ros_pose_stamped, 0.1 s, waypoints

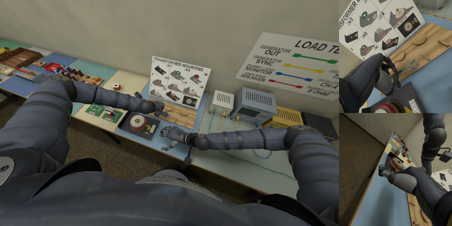R 340 48 87, 10 29 -95, 31 90 31, 30, tips 86 61 87, 21 106 124, 4 106 125, -13 107 121, -29 103 103. L 515 145 80, -1 2 -100, -97 26 1, 2, tips 18 -34 106, 19 -58 110, 7 -45 63, -10 -43 56, -22 -42 51. Base. Head 10 58. Camera 119 12 730, 53 9 -84, 17 -99 0
right_pose: {position: {x: 0.3398, y: 0.0484, z: 0.0867}, orientation: {x: 0.162, y: 0.974, z: 0.154, w: 0.026}}
right_gripper: {position: 0.0299}
right_thumb: {thumb_x: 0.0856, thumb_y: 0.0611, thumb_z: 0.0874}
right_index: {index_x: 0.0210, index_y: 0.1057, index_z: 0.1242}
right_middle: {middle_x: 0.0036, middle_y: 0.1065, middle_z: 0.1253}
right_ring: {ring_x: -0.0128, ring_y: 0.1067, ring_z: 0.1213}
right_little: {little_x: -0.0290, little_y: 0.1030, little_z: 0.1028}
left_pose: {position: {x: 0.5148, y: 0.1449, z: 0.0797}, orientation: {x: -0.609, y: 0.793, z: 0.011, w: 0.004}}
left_gripper: {position: 0.0025}
left_thumb: {thumb_x: 0.0179, thumb_y: -0.0341, thumb_z: 0.1059}
left_index: {index_x: 0.0191, index_y: -0.0578, index_z: 0.1099}
left_middle: {middle_x: 0.0067, middle_y: -0.0454, middle_z: 0.0627}
left_ring: {ring_x: -0.0103, ring_y: -0.0429, ring_z: 0.0561}
left_little: {little_x: -0.0220, little_y: -0.0419, little_z: 0.0512}
base: {forward: 0.0000, left: 0.0000, turn_left: 0.000}
head: {pan: 0.169, tilt: 1.004}

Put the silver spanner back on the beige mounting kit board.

right_pose: {position: {x: 0.3402, y: -0.0235, z: 0.0963}, orientation: {x: 0.163, y: 0.974, z: 0.155, w: 0.024}}
right_gripper: {position: 0.0305}
right_thumb: {thumb_x: 0.0855, thumb_y: 0.0612, thumb_z: 0.0875}
right_index: {index_x: 0.0211, index_y: 0.1056, index_z: 0.1245}
right_middle: {middle_x: 0.0038, middle_y: 0.1063, middle_z: 0.1259}
right_ring: {ring_x: -0.0129, ring_y: 0.1067, ring_z: 0.1213}
right_little: {little_x: -0.0282, little_y: 0.1043, little_z: 0.1022}
left_pose: {position: {x: 0.5279, y: 0.0711, z: 0.0729}, orientation: {x: -0.606, y: 0.795, z: 0.011, w: 0.004}}
left_gripper: {position: 0.0005}
left_thumb: {thumb_x: 0.0180, thumb_y: -0.0416, thumb_z: 0.1016}
left_index: {index_x: 0.0202, index_y: -0.0488, index_z: 0.1046}
left_middle: {middle_x: 0.0067, middle_y: -0.0446, middle_z: 0.0632}
left_ring: {ring_x: -0.0097, ring_y: -0.0417, ring_z: 0.0561}
left_little: {little_x: -0.0213, little_y: -0.0411, little_z: 0.0508}
head: {pan: 0.164, tilt: 0.987}
